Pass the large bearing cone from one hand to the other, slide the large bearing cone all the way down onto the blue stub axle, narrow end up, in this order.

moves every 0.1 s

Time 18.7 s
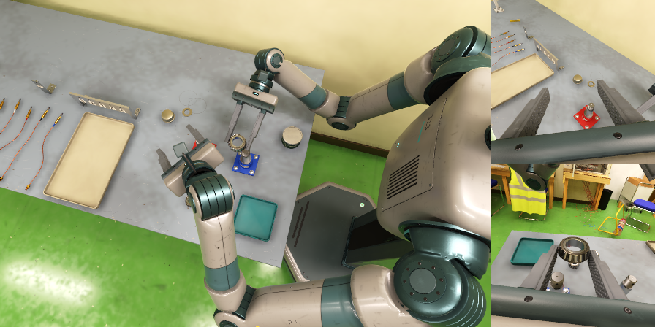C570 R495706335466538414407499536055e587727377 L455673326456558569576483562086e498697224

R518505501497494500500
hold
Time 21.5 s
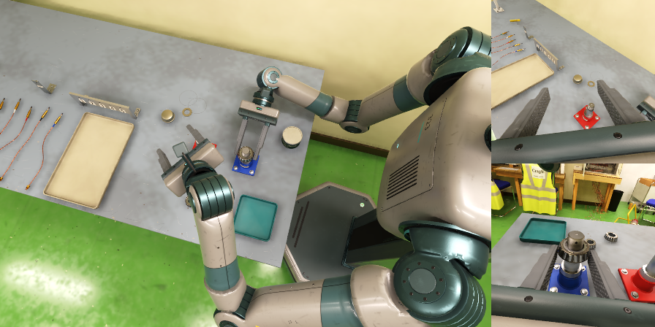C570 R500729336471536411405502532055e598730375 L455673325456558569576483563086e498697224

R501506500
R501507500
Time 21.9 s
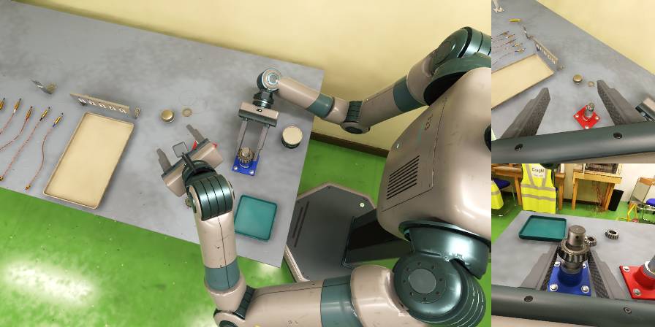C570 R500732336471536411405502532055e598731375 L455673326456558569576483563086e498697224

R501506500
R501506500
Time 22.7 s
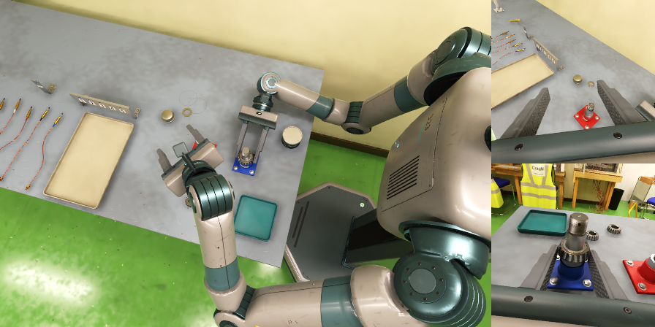C570 R500737336471536411405502532055e599731374 L455673325456558569576483563086e498697224

R501506500
R501507500
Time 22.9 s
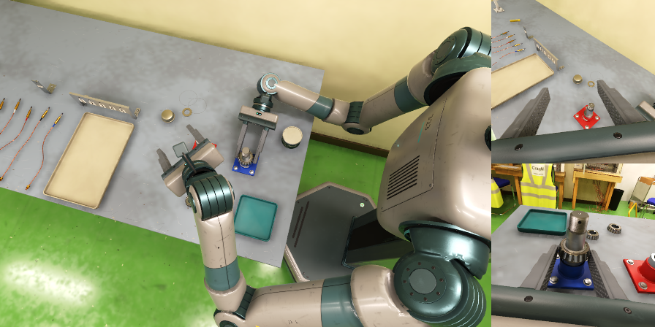C570 R500737336471535411405502532055e600731374 L455673325456558569576483563086e498697224

R501508500500500500500
R501499500500500500500
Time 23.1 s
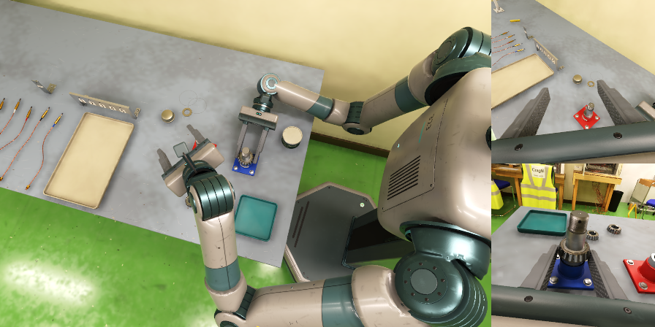C570 R500737336471534411405502532055e600731374 L455673325456558569576483563086e498697224

hold
hold
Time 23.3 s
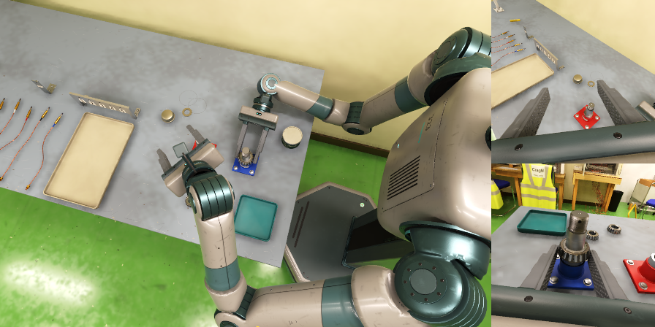C570 R500737336471535411405502532055e600731374 L455673325456558569576483563086e498697224

hold
hold
hold
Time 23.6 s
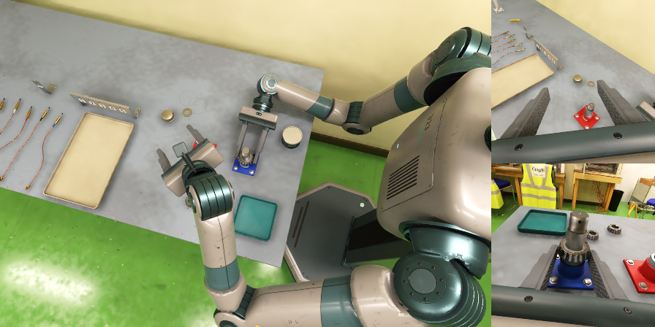C570 R500737336471535411405502532055e600731374 L455673325456558569576483563086e498697224

R501499500500500500524
hold
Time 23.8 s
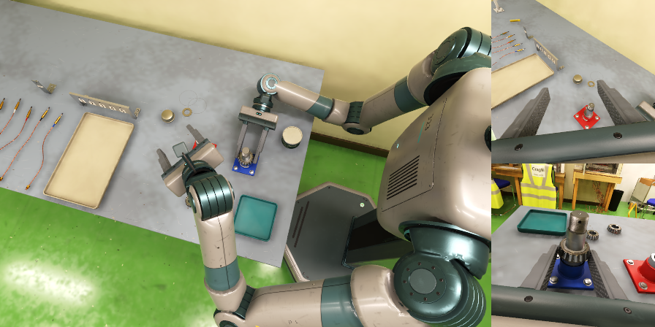C570 R500737336471535411405502532067e600731374 L455673325456558569576483563086e498697224

hold
hold
hold
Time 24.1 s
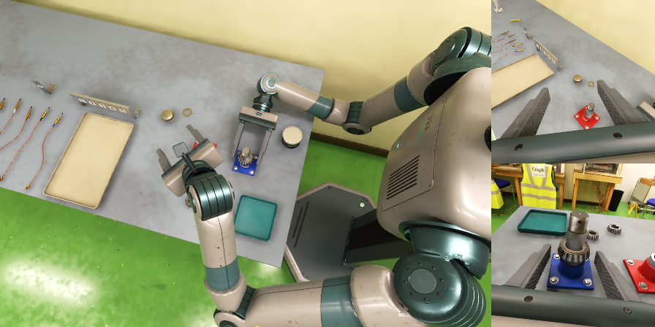C570 R500737336471535411405502532079e600731374 L455673325456558569576483563086e498697224

R503495506
R506490513501500500503
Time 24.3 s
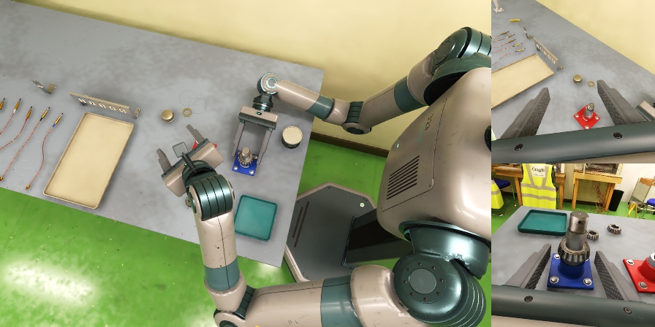C570 R500737337471535411405502532081e600731374 L455673325456558569576483563086e498697224

R509479524502500500500
R512469532503499499510
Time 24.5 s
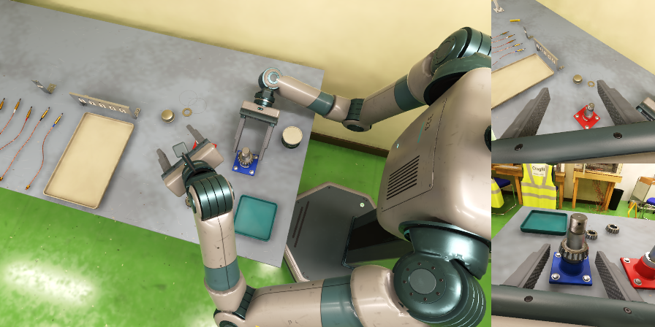C570 R501735339471536411405502532082e600730377 L455673325456558569576483563086e498697224

R512458536506499499500
R512451535510499498509e492481550
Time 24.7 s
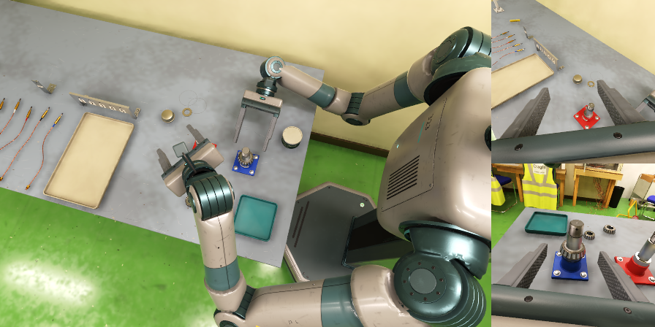C570 R503727347472539412405501531101e600729382 L455673326456558569576483562086e498697224

R511448530512499497500e490476558
R510449526513499497503e490469566
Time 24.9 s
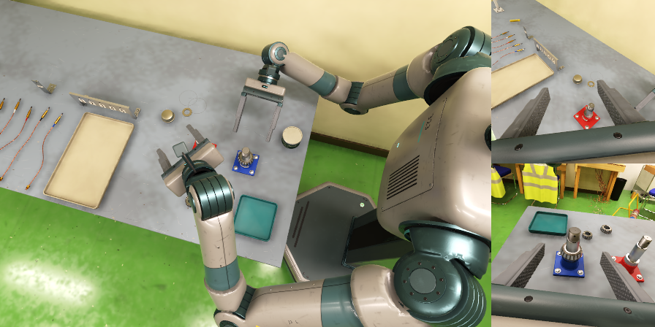C570 R505718352473546416405501531104e598725391 L455673326456558569576483562086e498697224

R509457520511499497500e489471556
R507466515508500498500
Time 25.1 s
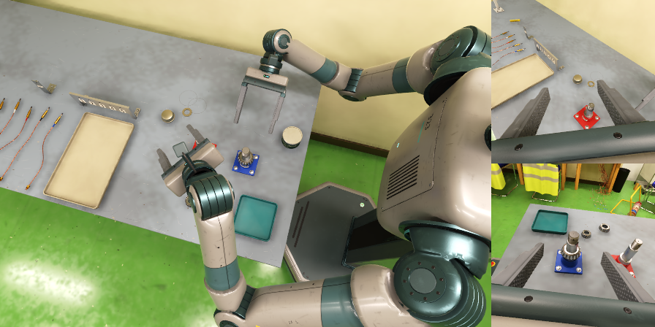C570 R506711355474552419405500531104e597720401 L455673326456558569576483563086e498697224

R505479508505500499500
R502489504
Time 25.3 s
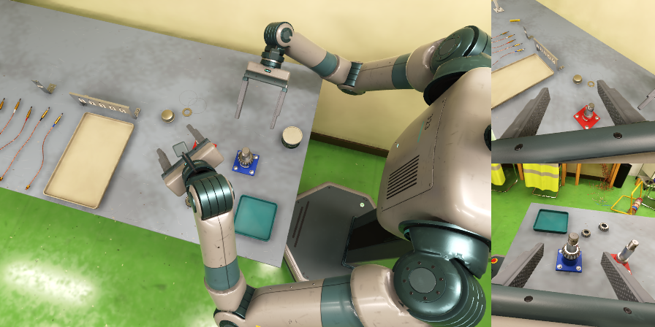C570 R507708357474555420405500531104e595718406 L455673326456558569576483563086e498697224

hold
hold
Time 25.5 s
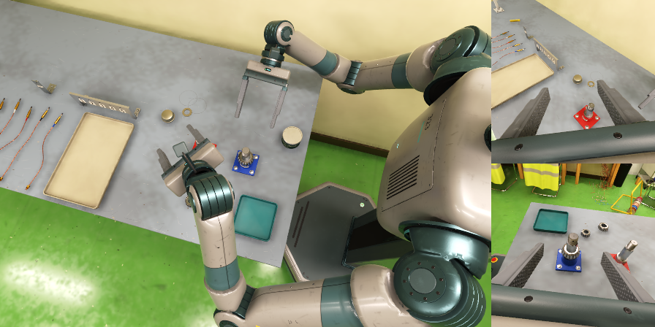C570 R506708357474555421405500531104e595717407 L455673326456558569576483563086e498697224

R501499500
hold
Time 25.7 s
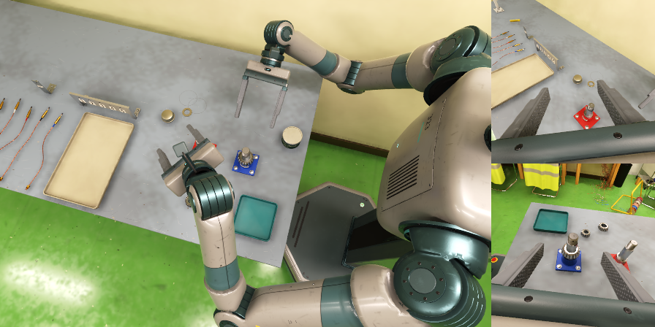C570 R506708357474555421405500531104e595717407 L455673326456558569576483563086e498697224

hold
hold
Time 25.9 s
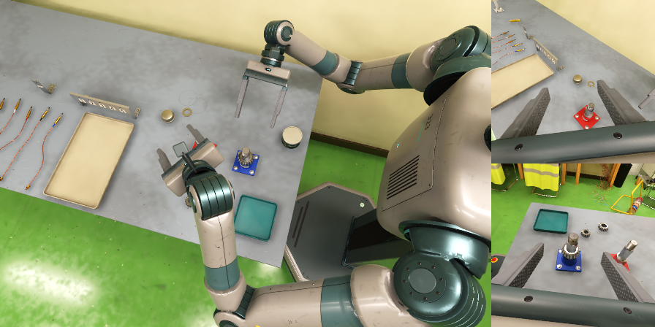C570 R506708357474555421405500531104e595717407 L455673326456558569576483563086e498697224

hold
hold
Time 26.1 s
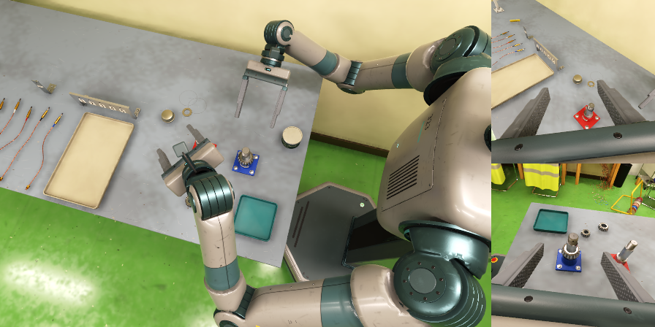C570 R506708357474555421405500531104e595717407 L455673326456558569576483563086e498697224

hold
hold
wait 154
done
